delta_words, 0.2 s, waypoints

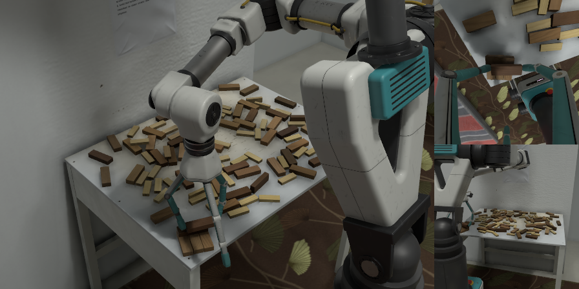R -22 831 843, 3 100 -6, 99 -4 -16, 139, tips 0 -45 199, 39 22 200, -119 69 177. Base. Camera 881, 1 59 81, 100 -1 0

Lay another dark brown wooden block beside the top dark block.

R left 12 down 1 near 20 cw 3 close 15t500503500i497496500m500500500 B500500500
